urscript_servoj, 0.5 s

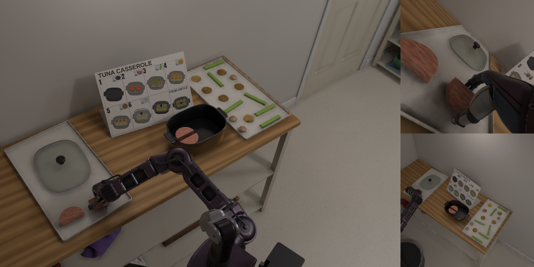R joints 109 15 -121 84 72 -65 96, 606 -37 30, 0 0 -100, 95 -32 0, 59, tips 13 3 105, 20 75 106, 5 74 106, -8 34 55, -18 32 50. Torso joints 566. Base. Camera -148 472 1398, 36 -56 -74, -80 -60 6
servoj([1.8955, 0.2532, -2.1164, 1.4703, 1.2517, -1.1373, 1.6674])
rq_move(68)
set_thumb([0.013, 0.003, 0.105])
set_index([0.020, 0.075, 0.106])
set_middle([0.005, 0.074, 0.106])
set_ring([-0.008, 0.034, 0.055])
set_little([-0.018, 0.032, 0.050])
set_torso([0.566])
set_base([0.000, 0.000, 0.0000])

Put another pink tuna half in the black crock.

servoj([1.8951, 0.2524, -2.1164, 1.4691, 1.2524, -1.1375, 1.6666])
rq_move(111)
set_thumb([0.013, 0.010, 0.105])
set_index([0.020, 0.068, 0.106])
set_middle([0.005, 0.065, 0.106])
set_base([0.000, 0.000, -0.0002])
